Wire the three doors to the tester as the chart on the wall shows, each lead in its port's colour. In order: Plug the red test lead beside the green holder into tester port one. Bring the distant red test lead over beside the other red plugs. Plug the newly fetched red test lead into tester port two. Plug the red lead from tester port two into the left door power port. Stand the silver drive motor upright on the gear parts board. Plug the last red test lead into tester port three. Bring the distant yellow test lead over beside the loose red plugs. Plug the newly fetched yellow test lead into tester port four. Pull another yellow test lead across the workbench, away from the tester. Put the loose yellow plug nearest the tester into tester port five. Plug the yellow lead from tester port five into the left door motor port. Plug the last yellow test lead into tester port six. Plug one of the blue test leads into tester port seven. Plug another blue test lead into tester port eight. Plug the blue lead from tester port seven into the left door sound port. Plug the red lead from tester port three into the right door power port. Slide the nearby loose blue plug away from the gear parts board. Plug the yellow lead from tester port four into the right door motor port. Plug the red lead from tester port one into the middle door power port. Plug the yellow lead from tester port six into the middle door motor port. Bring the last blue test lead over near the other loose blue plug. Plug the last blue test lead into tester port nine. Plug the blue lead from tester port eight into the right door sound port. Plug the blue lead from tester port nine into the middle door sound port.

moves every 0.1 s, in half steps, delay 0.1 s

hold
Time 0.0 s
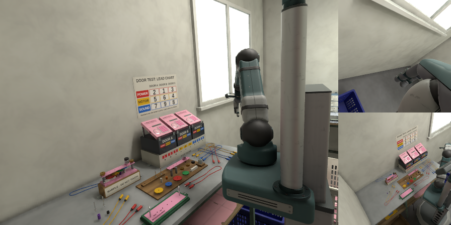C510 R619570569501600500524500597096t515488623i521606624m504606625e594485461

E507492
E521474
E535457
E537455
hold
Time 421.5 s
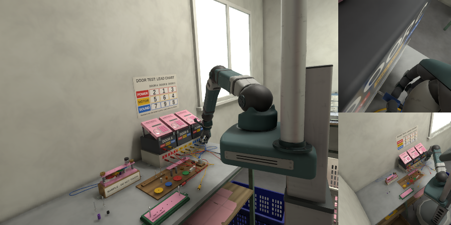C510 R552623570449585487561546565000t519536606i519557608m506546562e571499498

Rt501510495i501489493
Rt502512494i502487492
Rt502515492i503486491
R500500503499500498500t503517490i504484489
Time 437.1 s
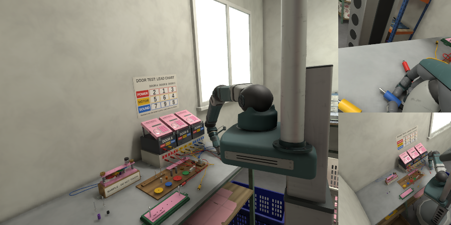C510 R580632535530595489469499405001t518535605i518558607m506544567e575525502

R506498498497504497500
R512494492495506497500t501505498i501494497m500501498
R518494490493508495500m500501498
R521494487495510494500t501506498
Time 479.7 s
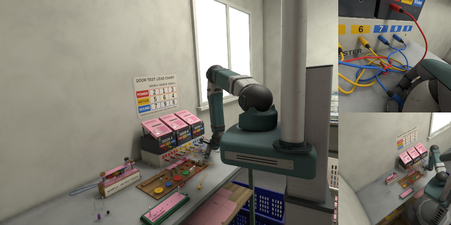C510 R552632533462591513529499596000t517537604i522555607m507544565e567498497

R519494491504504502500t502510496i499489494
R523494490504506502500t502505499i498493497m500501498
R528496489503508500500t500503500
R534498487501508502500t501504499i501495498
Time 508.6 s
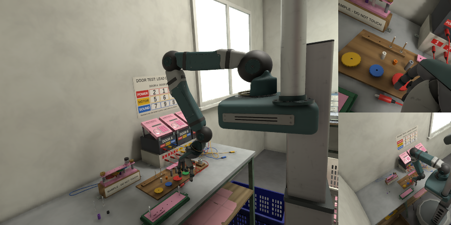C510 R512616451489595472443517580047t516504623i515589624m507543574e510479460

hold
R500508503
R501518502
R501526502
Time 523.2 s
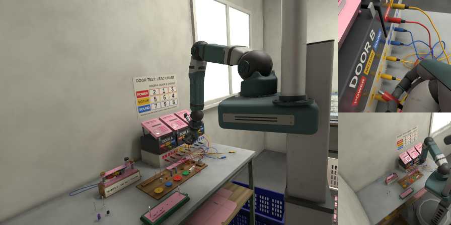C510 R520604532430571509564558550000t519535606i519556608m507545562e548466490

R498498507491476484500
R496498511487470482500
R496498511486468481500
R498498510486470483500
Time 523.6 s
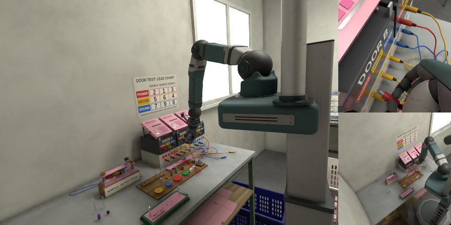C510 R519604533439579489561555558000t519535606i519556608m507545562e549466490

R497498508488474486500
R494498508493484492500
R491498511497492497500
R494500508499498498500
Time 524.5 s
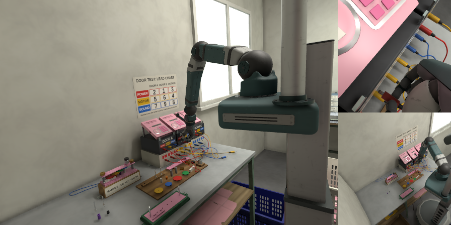C510 R518604535446581477556555562000t519535606i519556608m507545562e549467491

R497502500497500500500
R496502501
R495500504
R495500504
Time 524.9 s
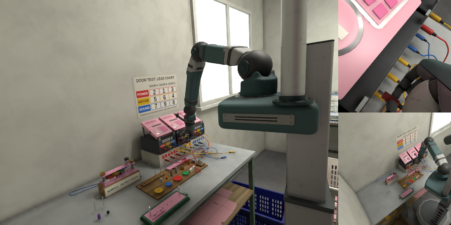C510 R517604535447581476557555561000t519535606i519556608m507545562e548468491

R495500504
R495500504t500510495i502490494
Rt500509495i502491494
R497500503t501511494i503489493
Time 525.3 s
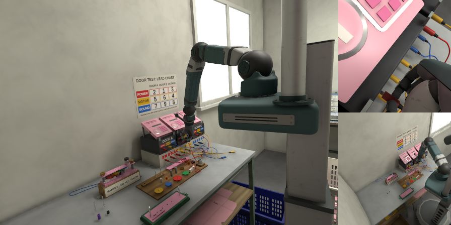C510 R517604535447581476557555561000t519535606i519556608m507545562e548468491

Rt501513493i503487492
Rt501515491i503485490
Rt502517490i504484489
Rt502520487i504481486
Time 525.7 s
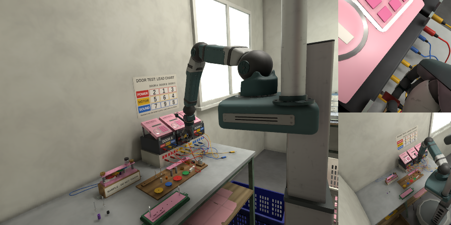C510 R517604535447581476557555561000t519536606i519556608m507545562e548468491

R498500504t502520488
R497500505
R495498507500500500500i504481486
R495498507
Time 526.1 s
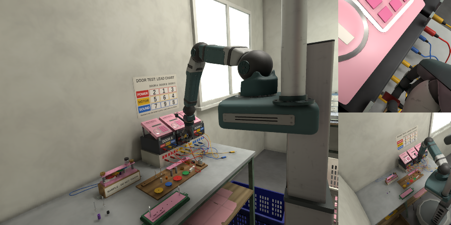C510 R517604536447581476557555561000t518536606i519556608m507545562e548468491

hold
hold
R491498508492504497500
R488494511485508495500
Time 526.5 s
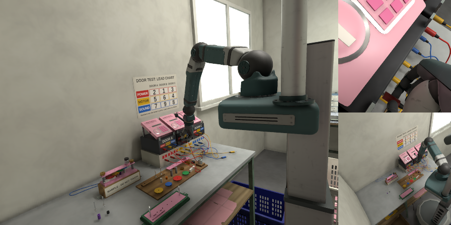C510 R516604536447581475558556559000t518536606i519556608m507545562e548469491

R486496512
R488498513500502500500
R486500515505500503500
R485500513505500503500
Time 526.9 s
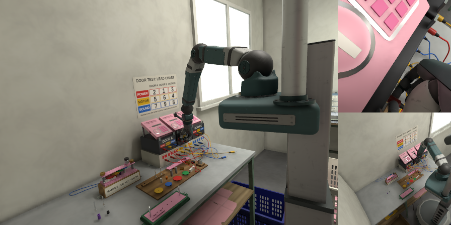C510 R515604537447581474560557556000t517536606i519556608m507545562e547470491

R488500511508500503500
R491498511508500503500
hold
hold
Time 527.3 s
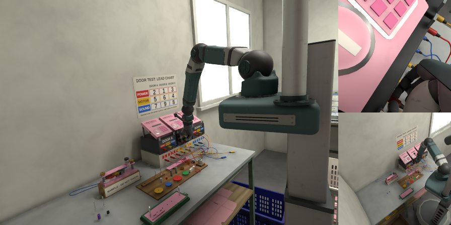C510 R515604537445581477559556557000t517536606i519556608m507545562e547469491

R492498509t504515492i504485490
R495498507t501505497i501494497
Rt500499500i500501500
Rt500496501i500503500
R495500504500498500500t500495501i499505500
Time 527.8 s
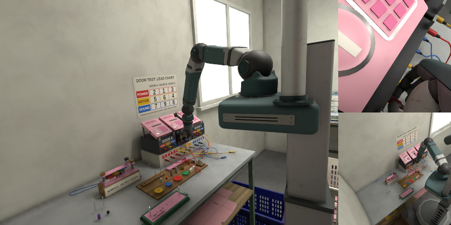C510 R514604538445581478559556558003t516534606i518558608m507545562e547469491

Rt501492501i499509499m500499505
Rt501495500i499507499m500499506
Rt501498500i500504500m500500506
R506494500i500501500m500500506
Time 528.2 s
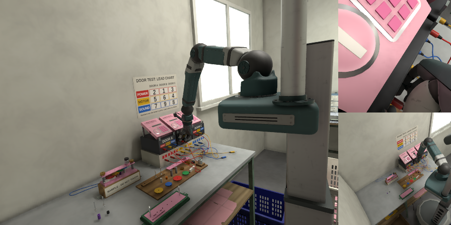C510 R514604538446581477559556558012t517528607i517566608m507544568e547469491

R511486501500502500500i500499500m500500506
R520478499500504500500
R529472496500506500500
R535470488500506500500
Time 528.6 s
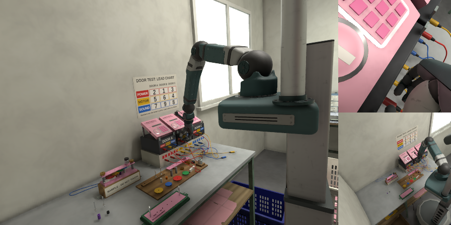C510 R519599537445581479561556556011t518528607i517565608m507544574e550465490

R540470479500504500500
R543474468506494500500
R545482458517480501500
R546490449528466499500
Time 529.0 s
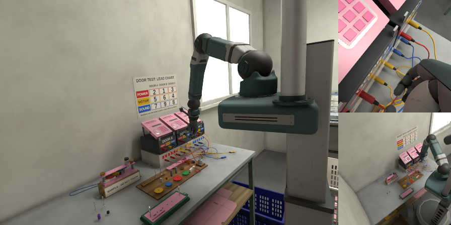C510 R527595531446582481557553563011t518528607i517565608m507544574e554456488

R548494442537456497500
R550504438543452492500
R550518435549452489500
R548526437549456486500
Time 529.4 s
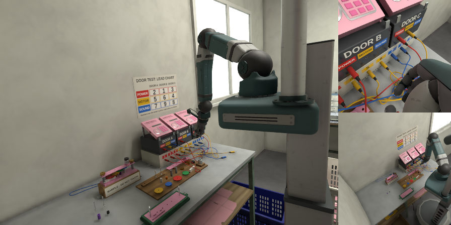C510 R538596519455589490533527590011t518528607i517565608m507544574e558455489

R542530439548462485500
R533528450541470486500
R524520463531480489500
R514512480518490493500
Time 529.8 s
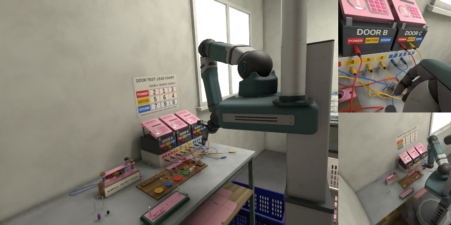C510 R546600510465593508513497599011t518528607i517565608m507544574e558467494

hold
R500504497
hold
R500500500500500500500
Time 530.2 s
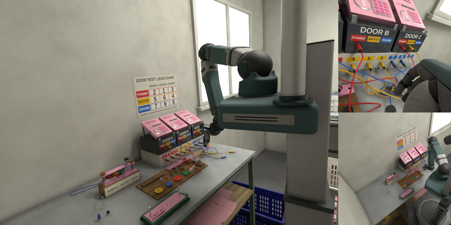C510 R546601509466593510511493599011t518528607i517565608m507544574e558470495

hold
R499500498t499493500i499507500
R492500494496498498500t498486505i498518508
R481500487492494497500t498482512i498523516
R470500481486490496500t499482515
R461500473482486495500t499488511
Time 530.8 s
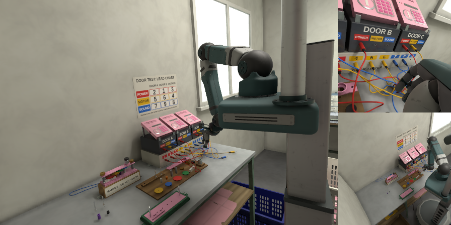C510 R543601506467594503507499600041t516510618i515589622m507544574e556467493

R457500471481486493500
R457500471479484491500
R455502478478484490500
R453506485477486488500
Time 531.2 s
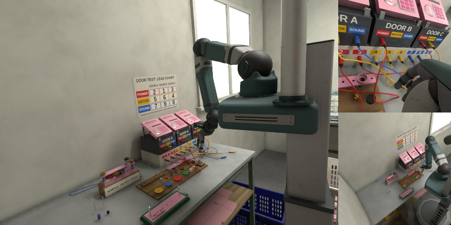C510 R536602500472595489498511599048t515504624i515590624m507544574e549461488

R451510498474488488500
R450512506474488485500
R457512511475490487500
R465514512480494489500
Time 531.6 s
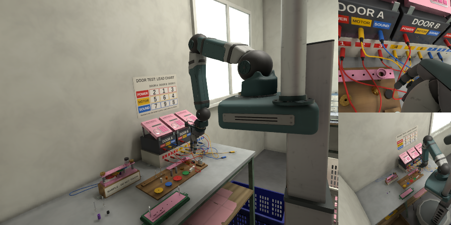C510 R525604500484593467491531594048t515504624i515589624m507544574e543459484

R476520513488496492500
R484526512
R489524509
R492518507500500500500
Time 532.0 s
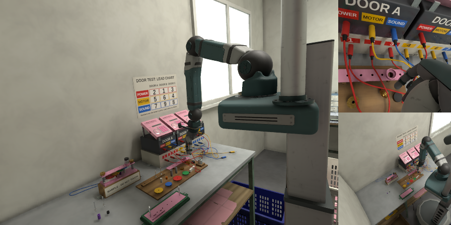C510 R522609502488592462490537592048t515504624i515589624m507544574e541463485

hold
hold
hold
R501508504
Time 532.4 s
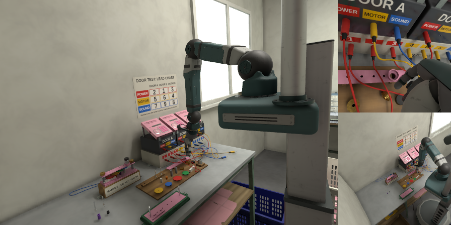C510 R521610502488592462490537592048t515504624i515589624m507544574e541464485

R501516510
R501522513500502500500
R501526510
R501528507
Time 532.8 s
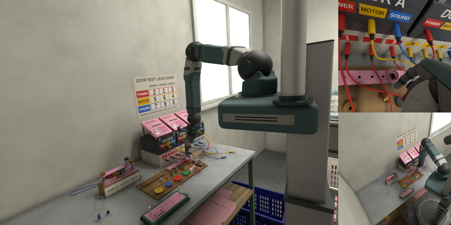C510 R521614505488592462491537592048t515504624i515589624m507544574e540469487

R503528500
R500518494
R499510487500498500500
R498502486
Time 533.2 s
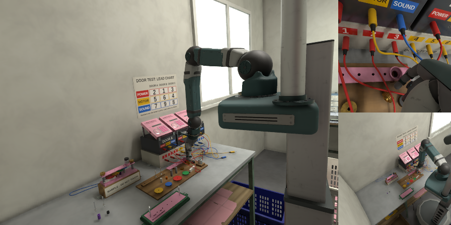C510 R521619503488592462490537592048t515504624i515589624m507544574e540473488

R500502484500498500500
R498500486500498500500
R499500487500498500500
R498500489500498500500
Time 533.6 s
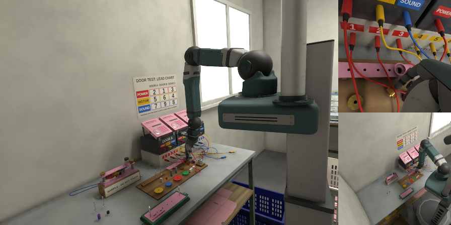C510 R521619501489592462489537592048t515504624i515590624m507544574e538473487

R498500489500498500500
R499498493
R500494500
R500486506
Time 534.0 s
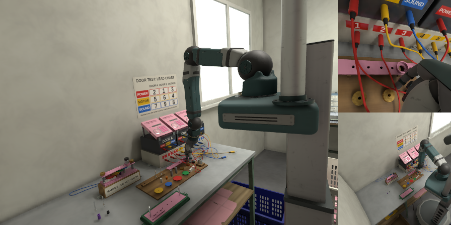C510 R521618499489592461488537592048t515504624i515590624m507544574e538472487

R501480510500502500500
R501474507
R501470504
R500472503
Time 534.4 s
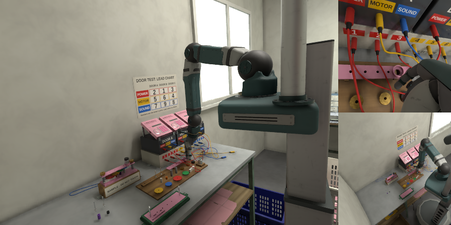C510 R521613501489592462489537592048t515504624i515590624m507544574e539467486

R500478503
R501488502
hold
hold
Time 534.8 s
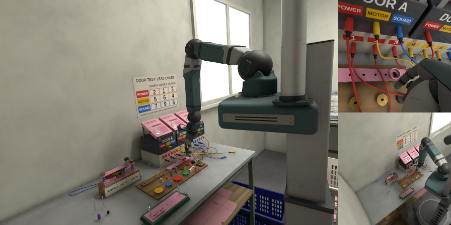C510 R521610501489592462489537592048t515504624i515590624m507544574e540464485

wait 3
R500498500e502500496
hold
Re503500495
Re503500495
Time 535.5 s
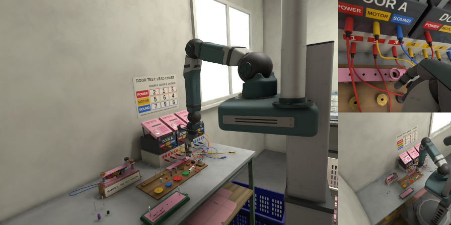C510 R521610501489592462489537592048t515504624i515590624m507544574e541464484

Re505502493
Re505500490
Re506502489
Re508502488
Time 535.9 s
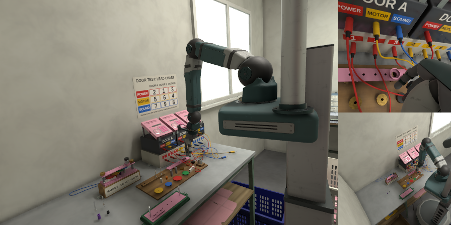C510 R521610501489592462489537592048t515504624i515590624m507544574e542465482

Re508502485
Re508502485
Re510502484
Re511504482
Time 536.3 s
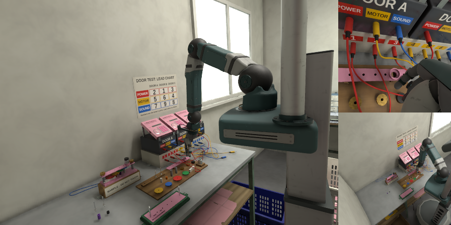C510 R521610501489592462489537592048t515504624i515590624m507544574e544465479

Re513504478
Re514504477
Re514506477
Re514506477
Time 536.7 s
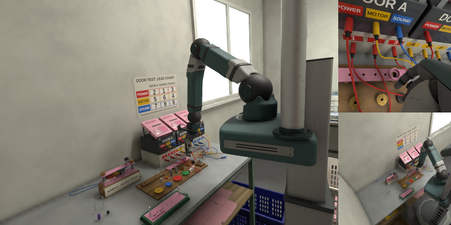C510 R521610501489592462489537592048t515504624i515590624m507544574e546467475

Re516508476
Re515508474
Re516510473
Re516510473
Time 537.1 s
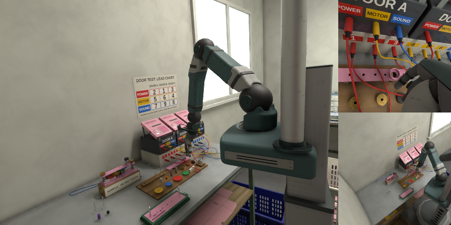C510 R521610501489592462489537592048t515504624i515590624m507544574e550468470

Re516512473
Re516512473
Re516514473
Re518514471
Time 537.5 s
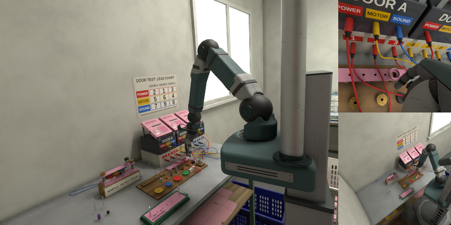C510 R521610501489592462489537592048t515504624i515590624m507544574e553471464

Re518516471
Re518518471
Re518518471
Re518520471
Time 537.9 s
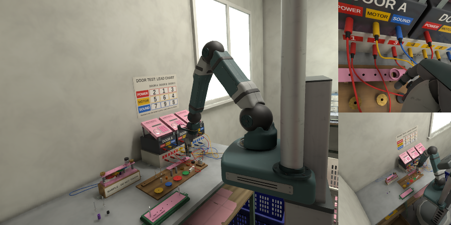C510 R521610501489592462489537592048t515504624i515590624m507544574e557475458

Re518520471
Re518522471
Re518524471
Re516524473
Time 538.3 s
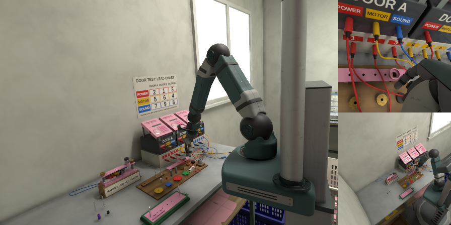C510 R521610501489592462489537592048t515504624i515590624m507544574e561479452

Re514520477
Re511516482
Re509516486
Re506514489
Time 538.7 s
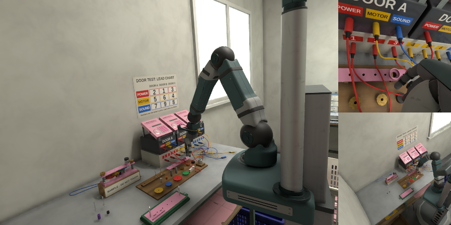C510 R521610501489592462489537592048t515504624i515590624m507544574e564483448

R500502500e505512490
Re505510493
hold
hold
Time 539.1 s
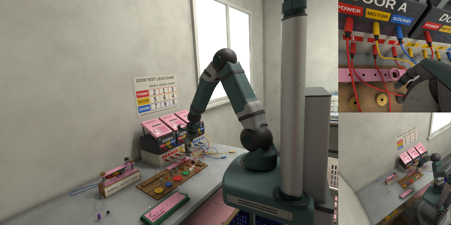C510 R521610501489592462489537592048t515504624i515590624m507544574e565485446

hold
hold
R505488493t501505495i500491489
R512472489t501511487i501488484
R525458489499496496500t501511484i501490486
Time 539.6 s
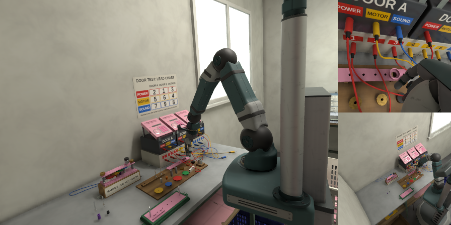C510 R522608500489592462489537592041t516508621i515582618m507544574e566483443

R539452493496488490500t500509488i501491494
R561452503491470481500t501509494i501491498
R583452513486454475500t501509498
R598458521479442473500t501510499i501495499
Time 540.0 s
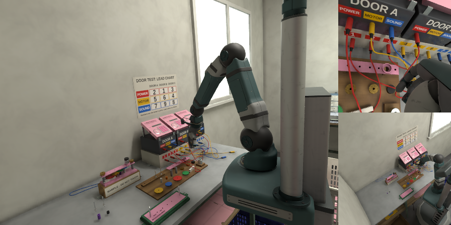C510 R532598500503591458479542588021t517521607i517570608m507544574e572481438

R604464528473432475500t500503500i500499500
R605482538467420481500t500502498i501493497m500500498
R602498547461410489500t500499500i500498501m500500501
R599508549458406497500t500502500
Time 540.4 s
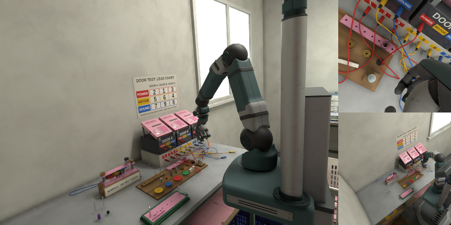C510 R555592506540578453448562559013t517527606i518565606m507544573e574484448

R593512549456408507500t500503500i500497500m500500501
R589516550455410518500t501511496i502489495m500500497
R583526555456412525500t500501500i500501500m499500500
R571540563458418534500
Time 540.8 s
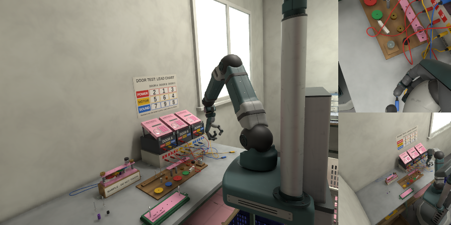C510 R576594517562570464424565495003t518533604i519558605m507544572e577494468

R560554569460422540500m500500502
R556560573463426546500
R553562573465432551500
R549558569468440552500
